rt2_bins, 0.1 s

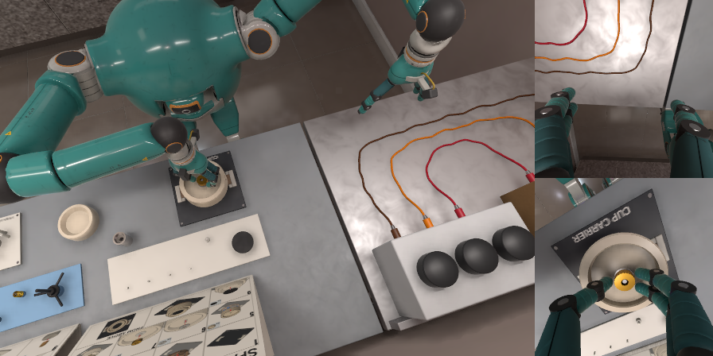R 384 -22 69, 3 4 -100, 40 92 5, 30, tips 0 -24 145, 12 23 146, -12 23 146. L 387 483 207, 0 0 -100, 0 -100 0, 126, tips 0 75 145, 12 -74 147, -12 -74 147. Base. Camera 727 82 840, -35 8 -93, 29 96 -3

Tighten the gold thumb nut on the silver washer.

0 128 128 128 128 127 172 194 128 128 128 128 128 128 128 128 128 128 128 128 128 128 128 0 128 128 128 128 128 128 128 128 128 128 128 128
